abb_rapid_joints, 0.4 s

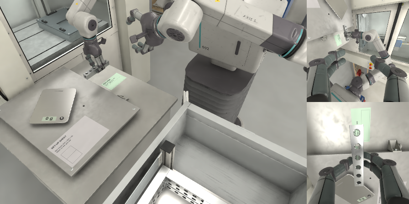R joints 13 129 -24 109 -56 56 91, 467 -487 854, 1 -1 -100, 0 100 -1, 19, tips 0 -18 145, 12 18 146, -12 18 147. L joints 129 22 -82 93 145 -53 144, 523 -178 1166, -23 -83 -51, -13 -49 86, 59, tips 0 39 145, 12 -38 146, -12 -37 146. Torso joints 135. Camera 1008 244 1529, -56 -40 -73, -58 81 0
T_ROB_R: MoveAbsJ [12.8,129.2,-24.0,109.5,-55.9,55.6,91.3], vmax, fine, tool0;
T_ROB_R: g_MoveTo 18.9;
T_ROB_R: Set_thumb [0.0,-17.9,144.9];
T_ROB_R: Set_index [11.5,18.2,146.4];
T_ROB_R: Set_middle [-11.5,17.9,146.5];
T_ROB_L: MoveAbsJ [129.1,21.6,-81.7,93.2,144.6,-53.0,144.0], vmax, fine, tool0;
T_ROB_L: g_MoveTo 59.4;
T_ROB_L: Set_thumb [0.0,38.9,145.3];
T_ROB_L: Set_index [11.5,-37.7,146.3];
T_ROB_L: Set_middle [-11.5,-37.4,146.4];
Set_torso [134.9];

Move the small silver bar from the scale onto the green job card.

T_ROB_R: MoveAbsJ [21.7,131.8,-38.3,122.4,-61.7,47.3,94.3], vmax, fine, tool0;
T_ROB_R: g_MoveTo 3.9;
T_ROB_R: Set_thumb [0.0,6.6,133.0];
T_ROB_R: Set_index [11.5,-0.8,138.8];
T_ROB_R: Set_middle [-11.5,-2.4,138.1];
T_ROB_L: MoveAbsJ [129.0,21.4,-81.7,92.9,144.6,-53.1,143.9], vmax, fine, tool0;
T_ROB_L: g_MoveTo 59.8;
T_ROB_L: Set_thumb [0.0,39.3,145.3];
T_ROB_L: Set_index [11.5,-38.0,146.4];
T_ROB_L: Set_middle [-11.5,-37.0,146.5];
